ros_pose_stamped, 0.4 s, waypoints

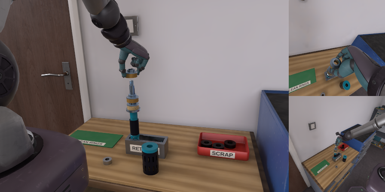R 596 7 314, 24 29 -93, 76 -64 0, 22, tips 15 21 124, 15 72 125, 6 45 63, -10 43 55, -22 42 51. Base. Camera -117 -279 466, 90 31 -30, 31 -95 -5
pose: {position: {x: 0.5960, y: 0.0074, z: 0.3136}, orientation: {x: -0.890, y: -0.414, z: -0.174, w: 0.080}}
gripper: {position: 0.0224}
thumb: {thumb_x: 0.0146, thumb_y: 0.0207, thumb_z: 0.1240}
index: {index_x: 0.0151, index_y: 0.0715, index_z: 0.1252}
middle: {middle_x: 0.0063, middle_y: 0.0448, middle_z: 0.0631}
ring: {ring_x: -0.0101, ring_y: 0.0433, ring_z: 0.0554}
little: {little_x: -0.0219, little_y: 0.0421, little_z: 0.0509}
base: {forward: 0.0000, left: 0.0000, turn_left: 0.000}

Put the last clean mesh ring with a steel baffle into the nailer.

pose: {position: {x: 0.5971, y: 0.0082, z: 0.2866}, orientation: {x: -0.890, y: -0.415, z: -0.172, w: 0.081}}
gripper: {position: 0.0074}
thumb: {thumb_x: 0.0162, thumb_y: 0.0313, thumb_z: 0.1221}
index: {index_x: 0.0164, index_y: 0.0614, index_z: 0.1230}
ring: {ring_x: -0.0103, ring_y: 0.0436, ring_z: 0.0552}
little: {little_x: -0.0213, little_y: 0.0414, little_z: 0.0510}
base: {forward: -0.0006, left: 0.0000, turn_left: 0.000}
